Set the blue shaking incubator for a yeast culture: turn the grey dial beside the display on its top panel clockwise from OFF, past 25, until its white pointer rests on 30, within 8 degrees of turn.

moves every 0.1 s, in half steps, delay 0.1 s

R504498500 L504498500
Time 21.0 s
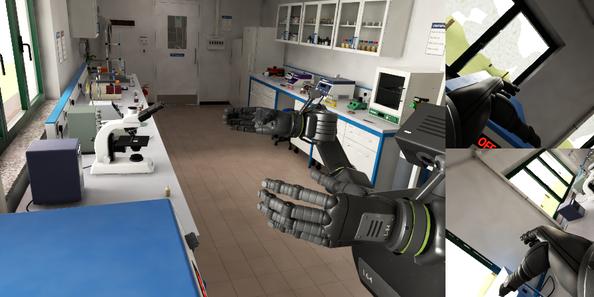C520 R511552437429492430429501571081t513490603i518589604m503590605r489590602l476588586e577575520 L522548347434494574574510567080t513510603i518411604m503411605r489410602l476412586e591606281

R505502503499498497500
R506506505495492493500
R509514509490484488500
R511520514487478482500 L502500501
R514526516483472476500 L501500503
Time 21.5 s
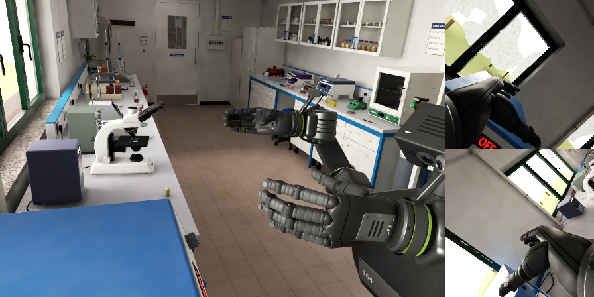C520 R512553438432493427427504568081t513490603i518589604m503590605r489590602l476588586e576578522 L522548347433494574574510567080t513510603i518411604m503411605r489410602l476412586e591605281

R514528516481468472500
R515530514481466472500
R514530512481464472500
R516532508481464472500
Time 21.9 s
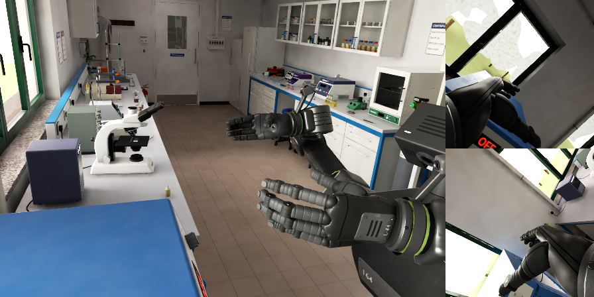C520 R514558440443494418419521554081t513490603i518589604m503590605r489590602l476588586e571593526 L522548348434494574574510567080t513510603i518411604m503411605r489410602l476412586e591606281

R516532504483464471500
R515534501483464471500
R514534498483462471500
R513534496483462471500
